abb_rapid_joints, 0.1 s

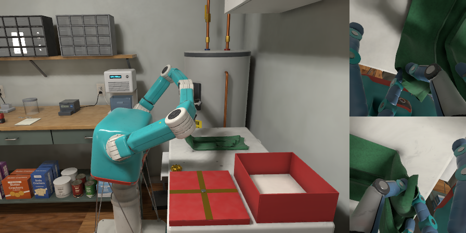R joints 120 48 -64 105 120 -101 -68, 375 -79 105, 1 0 -100, -93 38 -1, 0, tips 0 -7 122, 76 0 122, 0 7 125, -75 0 122. L joints 150 47 -102 103 -41 79 52, 371 56 107, 2 -1 -100, 93 -37 2, 0, tips 0 5 122, 75 0 122, 0 -7 125, -75 0 122. Torso joints 215. Base. Camera 362 -1201 529, -4 96 -29, 100 4 -2
T_ROB_R: MoveAbsJ [120.2,47.8,-63.5,105.2,119.6,-101.5,-68.3], vmax, fine, tool0;
T_ROB_R: g_MoveTo 0.2;
T_ROB_R: Set_thumb [0.0,-6.8,122.4];
T_ROB_R: Set_index [75.6,0.0,121.6];
T_ROB_R: Set_middle [0.0,6.8,125.1];
T_ROB_R: Set_ring [-75.4,0.0,121.9];
T_ROB_L: MoveAbsJ [149.8,47.4,-101.5,103.1,-41.2,78.5,51.8], vmax, fine, tool0;
T_ROB_L: g_MoveTo 0.0;
T_ROB_L: Set_thumb [0.0,5.2,122.4];
T_ROB_L: Set_index [75.2,0.0,121.8];
T_ROB_L: Set_middle [0.0,-7.0,125.2];
T_ROB_L: Set_ring [-75.4,0.0,121.8];
Set_torso [215.4];
Set_base [0.0,0.0,0.0];

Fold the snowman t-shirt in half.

T_ROB_R: MoveAbsJ [122.9,47.1,-65.5,99.1,119.5,-102.9,-73.0], vmax, fine, tool0;
T_ROB_R: g_MoveTo 0.0;
T_ROB_R: Set_thumb [0.0,27.2,89.5];
T_ROB_R: Set_index [75.6,0.0,121.5];
T_ROB_R: Set_middle [0.0,-38.3,64.2];
T_ROB_R: Set_ring [-75.0,0.0,122.0];
T_ROB_L: MoveAbsJ [149.5,47.0,-101.4,97.5,-41.5,82.2,48.4], vmax, fine, tool0;
T_ROB_L: Set_thumb [0.0,-28.9,88.1];
T_ROB_L: Set_index [75.1,0.0,121.4];
T_ROB_L: Set_middle [0.0,37.7,63.7];
T_ROB_L: Set_ring [-75.0,0.0,122.0];
